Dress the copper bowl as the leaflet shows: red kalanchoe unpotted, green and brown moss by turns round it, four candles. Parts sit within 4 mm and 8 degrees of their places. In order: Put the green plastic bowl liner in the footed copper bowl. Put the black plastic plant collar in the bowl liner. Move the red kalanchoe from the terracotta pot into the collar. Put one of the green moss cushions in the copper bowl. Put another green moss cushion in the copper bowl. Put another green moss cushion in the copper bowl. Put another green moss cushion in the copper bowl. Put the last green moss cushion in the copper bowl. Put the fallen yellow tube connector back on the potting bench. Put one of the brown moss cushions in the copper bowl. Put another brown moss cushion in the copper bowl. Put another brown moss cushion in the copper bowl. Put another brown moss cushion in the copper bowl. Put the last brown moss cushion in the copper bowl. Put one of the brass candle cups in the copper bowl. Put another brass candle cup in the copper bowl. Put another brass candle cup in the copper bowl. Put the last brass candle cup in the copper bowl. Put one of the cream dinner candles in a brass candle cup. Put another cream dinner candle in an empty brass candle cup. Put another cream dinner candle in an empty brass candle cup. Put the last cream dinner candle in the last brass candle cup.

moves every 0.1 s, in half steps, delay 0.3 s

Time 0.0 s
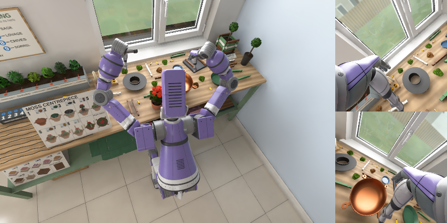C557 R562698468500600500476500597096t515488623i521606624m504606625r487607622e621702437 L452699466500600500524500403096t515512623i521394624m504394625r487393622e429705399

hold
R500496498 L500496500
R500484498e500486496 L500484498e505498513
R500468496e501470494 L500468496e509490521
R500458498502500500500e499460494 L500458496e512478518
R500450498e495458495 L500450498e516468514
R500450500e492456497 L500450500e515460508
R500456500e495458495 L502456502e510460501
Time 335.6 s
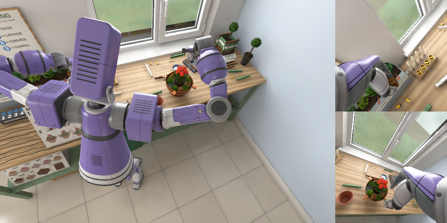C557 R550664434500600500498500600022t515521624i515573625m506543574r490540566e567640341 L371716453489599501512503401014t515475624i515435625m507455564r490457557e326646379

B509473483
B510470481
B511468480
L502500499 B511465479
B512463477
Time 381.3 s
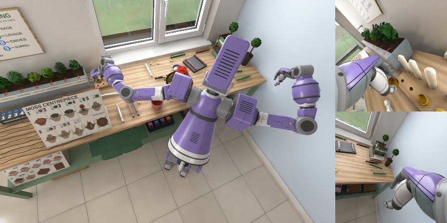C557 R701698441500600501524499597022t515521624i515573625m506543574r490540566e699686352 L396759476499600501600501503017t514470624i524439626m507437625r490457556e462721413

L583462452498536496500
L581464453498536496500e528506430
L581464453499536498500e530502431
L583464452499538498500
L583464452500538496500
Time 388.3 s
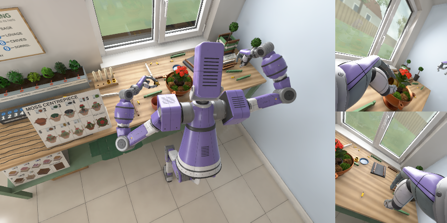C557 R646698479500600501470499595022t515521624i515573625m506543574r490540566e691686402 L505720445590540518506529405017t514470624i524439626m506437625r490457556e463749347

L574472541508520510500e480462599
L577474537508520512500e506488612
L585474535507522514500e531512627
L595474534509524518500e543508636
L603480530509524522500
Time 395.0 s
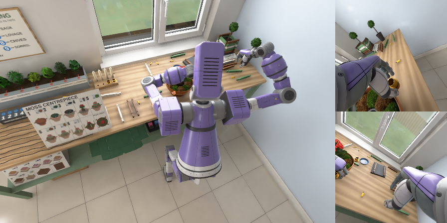C557 R647698479500600501470499595022t515521624i515573625m506543574r490540566e691686402 L582752471500600500423500437040t515481625i524426626m506426625r490459562e493725441

hold
L500498500
L500482500
L500464500
L500460500
L500466500
L500478500
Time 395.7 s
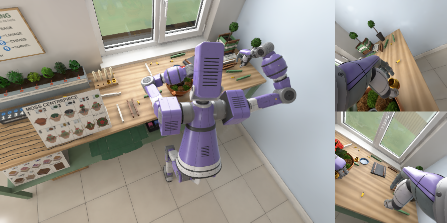C557 R647698479500600501470499595022t515521624i515573625m506543574r490540566e691686402 L582750471500600500423500437040t515481625i524426626m506425625r490460566e493724441

hold
hold
hold
L478476489502492500500
L455452476500480500500
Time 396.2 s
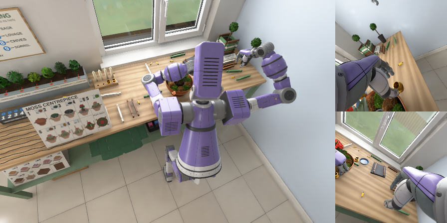C557 R647698479500600501470499595022t515521624i515573625m506543574r490540566e691686402 L582743471500600500423500437040t515481625i524426626m506425625r490460566e494720443

L441436466500474500500
L435428463500472500500
L431424461500470502500
L429426461498468502500e461442484
L425436469498468500500e455448476
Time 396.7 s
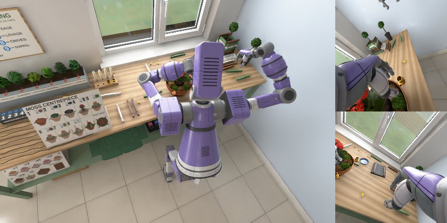C557 R646698479500600501470499595022t515521624i515573625m506543574r490540566e691686402 L573732466500600501433501426040t515481625i524426626m506425625r490460566e488716441

L419446477498468500500e443446464
L410464487498466502500e434450451
L402478496500464502500e432472443
L396490504500464500500e434496437
L394496508498464500500e440504436
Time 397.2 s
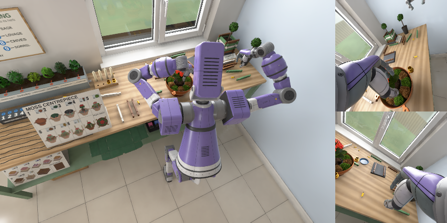C557 R647698479500600501470499595022t515521624i515573625m506543574r490540566e691686402 L552715457501600501458501409040t515481625i524426626m506425625r490460566e475702435

L394500510498464502500e445506434
L391500512500462502500e447502428
L391502512500462502500e453504428
L392500510500462500500
L392498510500462500500
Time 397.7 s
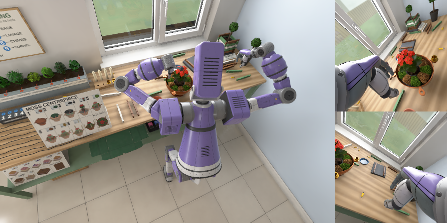C557 R647697479500600501470499595022t515521624i515573625m506543574r490540566e691686402 L524713459500600500491500400040t515481625i524426626m506425625r490460566e458700417

L391500512500464502500
L393500512500464502500
L392500510500462502500
L392500510500462502500
L392500510500464500500
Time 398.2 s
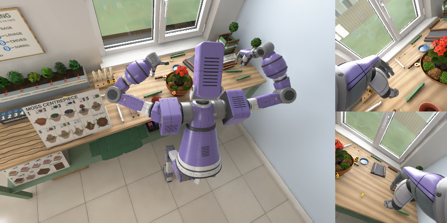C557 R647698479500600501470499595022t515521624i515573625m506543574r490540566e691686402 L494713462500600500526500403040t515481625i524426626m506425625r490460566e448701399

L396502510502464500500
L395504512502464502500
L399514514500466502500
L407526518500468502500
L417544525500472502500e498504494
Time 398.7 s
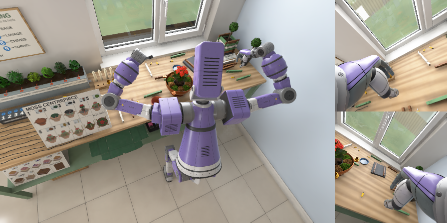C557 R647698479500600501470499595022t515521624i515573625m506543574r490540566e691686402 L464713464501600500558500418040t515481625i524426626m506425625r490460566e444702387

L425560531500478502500
L429570535502480502500
L433578535502480500500
L435580535502482500500
L437580536502482502500
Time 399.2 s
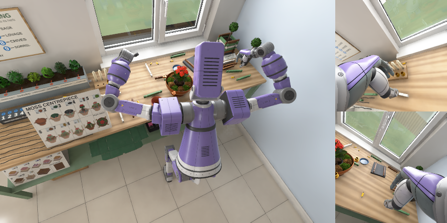C557 R647698479500600501470499595022t515521624i515573625m506543574r490540566e691686402 L440724470500600500577499436040t515481625i524426626m506425625r490460566e444703385

L436578538502482502500
L434580537502482500500
L436580538500482500500
L438578538500482502500
L449564532502486502500
